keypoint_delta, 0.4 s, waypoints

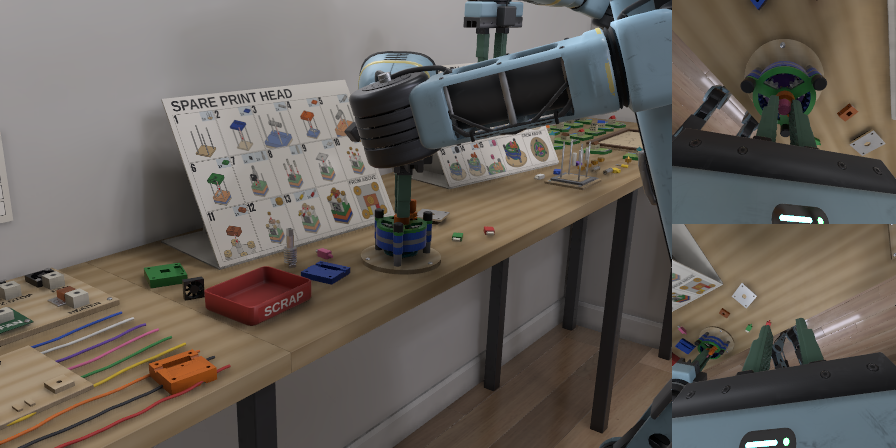R 303 133 1444, -1 100 0, 85 1 52, 31. L 109 337 1149, -1 100 0, -6 0 100, 15. Base. Camera 429, 0 30 95, 100 0 0

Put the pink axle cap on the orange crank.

R500500500 L500500500499500515501500485 B500500500
